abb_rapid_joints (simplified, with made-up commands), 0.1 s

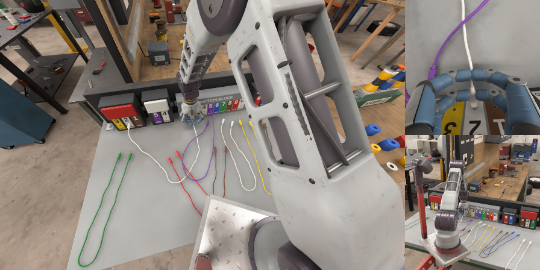R joints -42 48 97 -1 34 -72, 686 393 34, 1 0 -100, -42 91 -1, 0, tips 18 -7 130, 18 5 130, -18 11 129, -18 -10 129. Torso joints 484. Base. Head 16 55. Camera 242 210 594, 55 16 -82, 28 -96 0
MoveAbsJ [-41.9,47.6,97.3,-0.9,34.4,-72.2], v10, fine, tool0;
g_MoveTo 0.0;
Set_thumb [18.2,-7.0,129.6];
Set_index [18.4,4.5,129.8];
Set_middle [-18.4,10.9,128.7];
Set_ring [-18.4,-10.2,128.8];
Set_torso [483.9];
Set_base [0.0,0.0,0.0];
Set_head [16.2,55.1];

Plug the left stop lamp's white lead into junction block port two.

MoveAbsJ [-41.9,47.8,96.8,-0.9,34.6,-72.2], v30, fine, tool0;
Set_thumb [18.4,10.0,116.5];
Set_index [18.4,-21.8,107.5];
Set_middle [-18.4,-14.4,109.7];
Set_ring [-18.4,15.2,109.7];
Set_base [0.1,0.1,0.0];
